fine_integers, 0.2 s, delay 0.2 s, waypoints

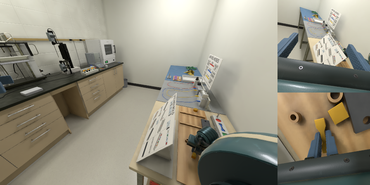R 231 -481 32, 12 -22 -97, -89 -46 0, 11. L 412 139 518, 34 -94 -7, -93 -35 13, 110. Base. Camera 110 -42 598, 78 -40 -49, -46 -89 0
23077,-48129,3156,25602,-15486,3277,1147,41198,13924,51764,15608,-9510,13304,11000,0,0,0

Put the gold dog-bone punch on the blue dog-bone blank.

23055,-48178,3865,25666,-15521,3339,724,41204,13926,51801,15608,-9510,13303,11000,35,46,-5
